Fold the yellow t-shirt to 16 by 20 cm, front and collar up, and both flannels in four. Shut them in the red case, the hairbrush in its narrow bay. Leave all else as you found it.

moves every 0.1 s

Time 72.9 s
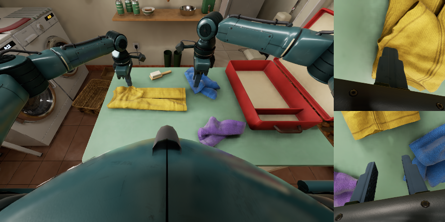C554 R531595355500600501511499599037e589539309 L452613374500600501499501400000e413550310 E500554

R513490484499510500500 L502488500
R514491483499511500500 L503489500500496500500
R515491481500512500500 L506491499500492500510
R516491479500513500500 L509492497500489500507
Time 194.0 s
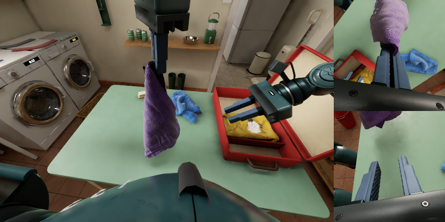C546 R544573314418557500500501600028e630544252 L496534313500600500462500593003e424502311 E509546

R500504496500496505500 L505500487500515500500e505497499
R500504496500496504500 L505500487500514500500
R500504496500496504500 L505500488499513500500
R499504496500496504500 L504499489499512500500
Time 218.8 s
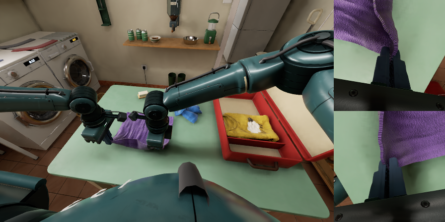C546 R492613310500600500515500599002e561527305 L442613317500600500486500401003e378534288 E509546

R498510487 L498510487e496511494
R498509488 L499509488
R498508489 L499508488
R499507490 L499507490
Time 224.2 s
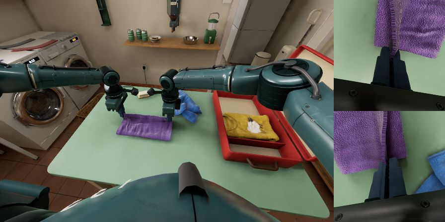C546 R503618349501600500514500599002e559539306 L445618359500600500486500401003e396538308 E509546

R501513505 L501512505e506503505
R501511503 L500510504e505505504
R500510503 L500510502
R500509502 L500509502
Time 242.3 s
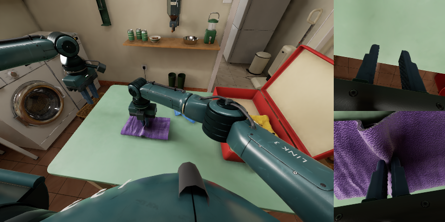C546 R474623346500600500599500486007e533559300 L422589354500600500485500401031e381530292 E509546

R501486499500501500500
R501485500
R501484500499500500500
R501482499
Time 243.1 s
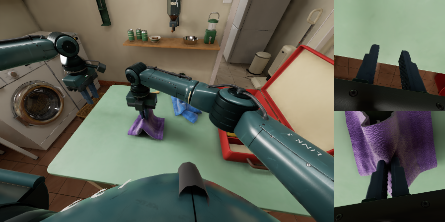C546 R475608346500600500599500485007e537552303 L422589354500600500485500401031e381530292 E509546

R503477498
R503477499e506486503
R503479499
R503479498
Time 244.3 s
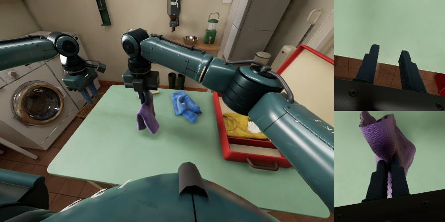C546 R478585344500600500599500485007e542541305 L422589354500600500485500401031e381530292 E509546

R502492499
R502493499
R501495500
hold
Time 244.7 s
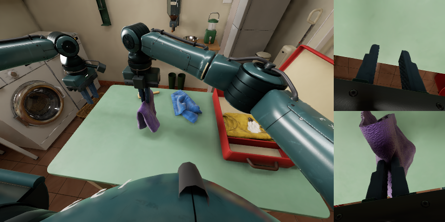C546 R479582343500600500599500485007e542540305 L422589354500600500485500401031e381530292 E509546

hold
hold
hold
hold
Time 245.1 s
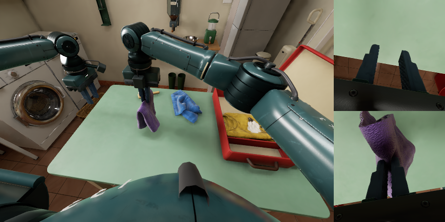C546 R479582343500600500599500485007e542539305 L422589354500600500485500401031e381530292 E509546

hold
hold
B507500501
B520500503
B531501504
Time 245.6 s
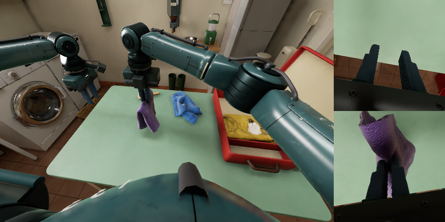C546 R479582343500600500599500485007e543540307 L422588355500600500485500401031e381530294 E509546

B530501504
B517501502
hold
hold
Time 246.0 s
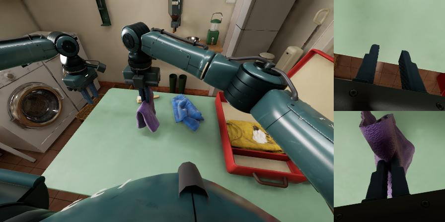C546 R479582343500600499599500485007e542539304 L422589354500600499485499401031e381530291 E509546

hold
hold
hold
hold
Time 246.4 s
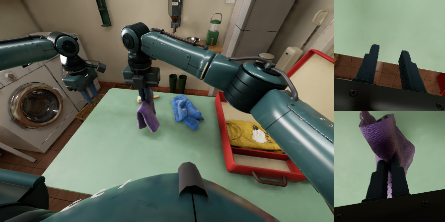C546 R479582343500600500599500485007e542540305 L422589354500600500485500401031e381530292 E509546

hold
hold
hold
hold
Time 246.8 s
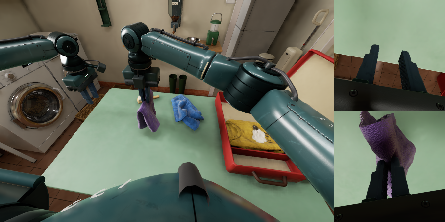C546 R479582343500600500599500485007e542540305 L422589354500600500485500401031e381530292 E509546

hold
R504499502
R508498504
R511498505
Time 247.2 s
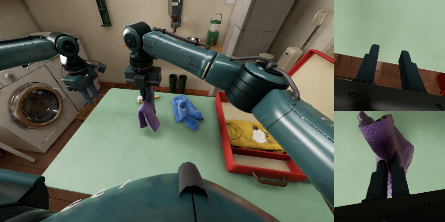C546 R481581344500600500599500485007e544539305 L422589354500600500485500401031e381530292 E509546

R511498505
R511498505
R512498505
R512497506
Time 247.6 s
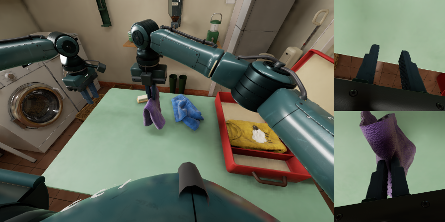C546 R486581346500600500599500485007e547539306 L422589354500600500485500401031e381530292 E509546

R513497506
R514497507
R515498507
R517497508
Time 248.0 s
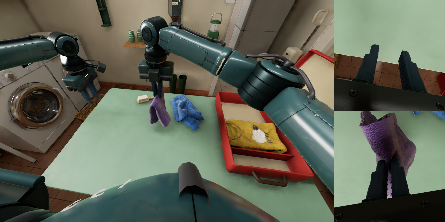C546 R491580349500600500599500485007e551539306 L422589354500600500485500401031e381530292 E509546

R517497508
R519497509
R520498510
R522498510
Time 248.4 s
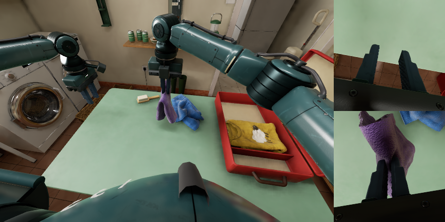C546 R498578352500600500599500485007e556539306 L422589354500600500485500401031e381530292 E509546

R522498510
R523498511501501500500
R525498512
R526498513500500500500
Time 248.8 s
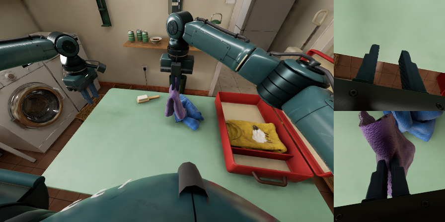C546 R509577357500600500599500484007e562539306 L422589354500600500485500401031e381530292 E509546

R527499513e512494499
R527500514e512494498
R529500515e511497498
R530500516
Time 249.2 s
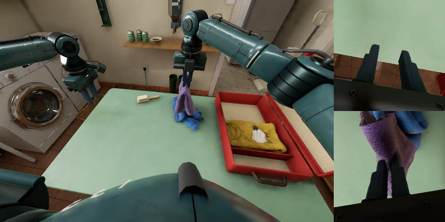C546 R521577363500600500599500485007e567537305 L422589354500600500485500401031e381530292 E509546

R531500517
R531501518
R529501518
R518501511
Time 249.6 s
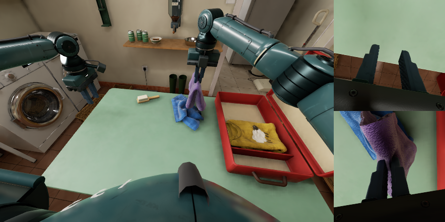C546 R534577371500600500599500485007e568536305 L422589354500600500485500401031e381530292 E509546

R506500503
R501500500
hold
R500500500
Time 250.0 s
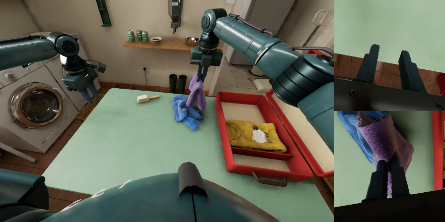C546 R536578372500600500599500485007e568536305 L422589354500600500485500401031e381530292 E509546

R503500502
R514500507
R524501511
R527502511
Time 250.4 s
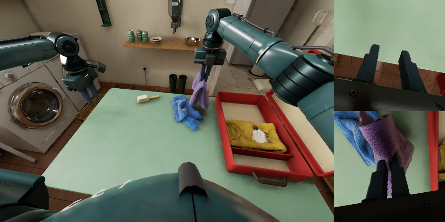C546 R541578374500600500599500485007e567536305 L422589354500600500485500401031e381530292 E509546

R524504508
R521509505
R518516503
R517522501
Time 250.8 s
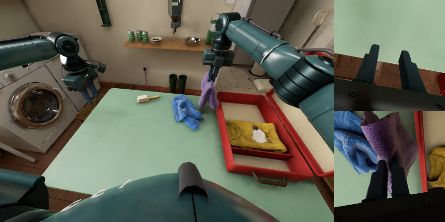C546 R549580377500600500599500485007e569537305 L422589354500600500485500401031e381530292 E509546

R516523499
R518517498
R520509497
R522504496
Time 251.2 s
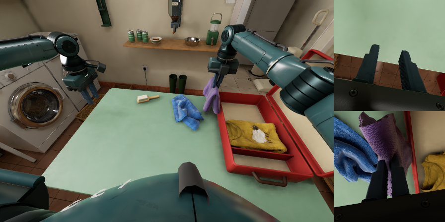C546 R558589376500600500599500485007e576542303 L422589354500600500485500401031e381530292 E509546

R523503496
R522503497e516499494
R520503497
R518504497
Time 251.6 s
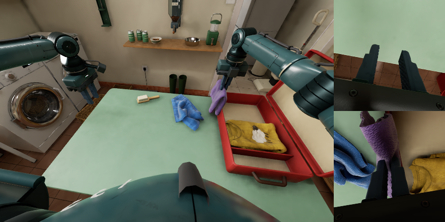C546 R567590375500600500599500485007e583542301 L422589354500600500485500401031e381530292 E509546

R516506497
R514506498
R512507498
R512508498
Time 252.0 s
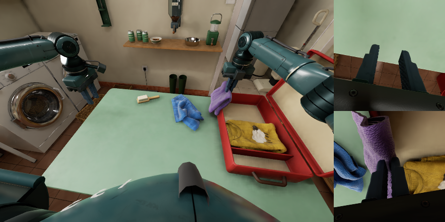C546 R573593374499600500599500485007e587544300 L422589354500600500485500401031e381530292 E509546

R511508498
R510507499
R510507499
R510507499
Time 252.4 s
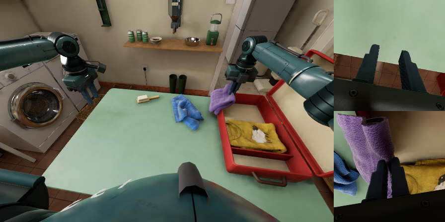C546 R578596373499600500599500485007e589546299 L422589354500600500485500401031e381530292 E509546

R508507499500500499500
R504504499
hold
hold
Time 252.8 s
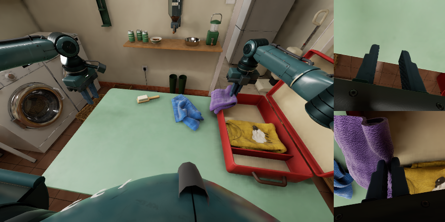C546 R580598373500600500599500485007e590547298 L422589354500600500485500401031e381530292 E509546

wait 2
R502502500
R504503499
R506505499
R506505499
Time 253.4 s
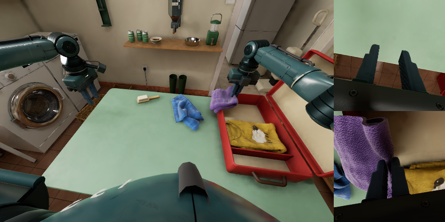C546 R581599372500600500599500485007e590547298 L422589354500600500485500401031e381530292 E509546

R506506499
R507506499
R508508499
R509509498
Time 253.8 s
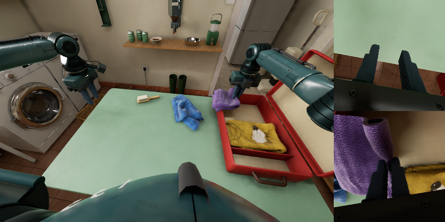C546 R584602372500600500599500485007e591548297 L422589354500600500485500401031e381530292 E509546

R509510498
R510511499
R511512499
R511513498
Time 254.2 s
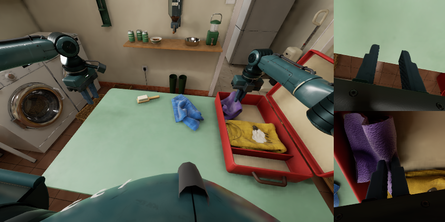C546 R588607371500600500599500485007e592551296 L422589354500600500485500401031e381530292 E509546

R511514498
R511514498501500501500
R510514498
R510514498
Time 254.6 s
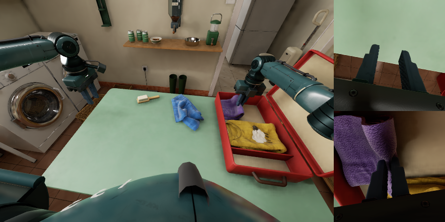C546 R593613370499600500599501484007e594553295 L422589354500600500485500401031e381530292 E509546

R510513499
R509512499
R509511498
R509509498
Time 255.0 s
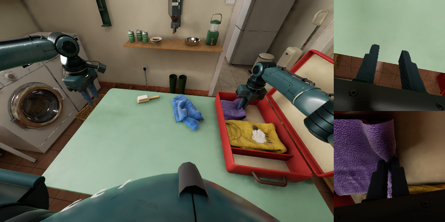C546 R597618370499600500599501484007e593556295 L422589354500600500485500401031e381530292 E509546

R509507498
R508506499
R508506499500500499500
R507505499
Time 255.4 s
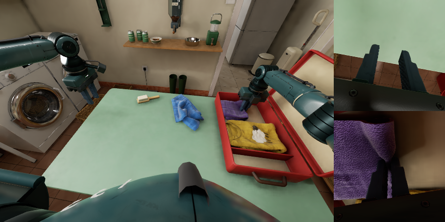C546 R601621369499600501599501484007e593557295 L422589354500600500485500401031e381530292 E509546

R506505499
R505504499
R503503499
hold
